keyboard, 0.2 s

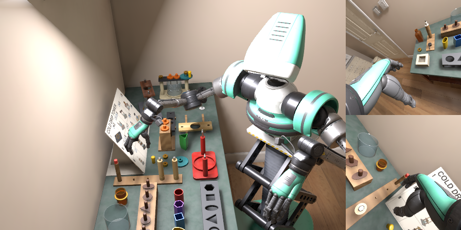R -236 1058 1362, 1 100 1, -92 1 -39, 67, tips 15 6 124, 23 88 125, 6 88 125, -10 40 66, -22 39 59. L 272 917 837, 0 100 0, 79 0 61, 96, tips 15 12 123, 21 -106 124, 4 -106 125, -12 -107 122, -28 -104 102. Base. Camera 1226, -4 54 84, 100 8 0

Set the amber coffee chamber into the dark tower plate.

R> a14 f11 s43 q1
